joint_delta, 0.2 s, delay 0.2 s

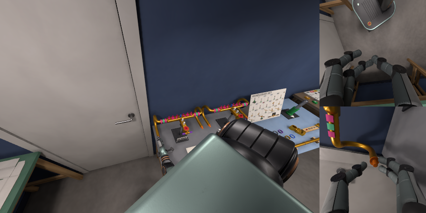R joints -11 -4 49 28 50 144, 432 -287 874, 92 -37 -10, -18 -20 -96, 25, tips 0 -22 145, 12 21 146, -12 21 146. L joints -42 14 128 12 -87 -27, 193 268 943, -2 -2 -100, -81 58 0, 8, tips 0 6 144, 12 -33 146, -12 -5 145. Torso joints 932. Base. Head -38 47. Camera 114 -48 1693, 54 -42 -73, -61 -79 0

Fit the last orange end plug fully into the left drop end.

R456499554483473464535t500482500i500518500m500518500 L499500500500501500499t500499500i500500500m500501500
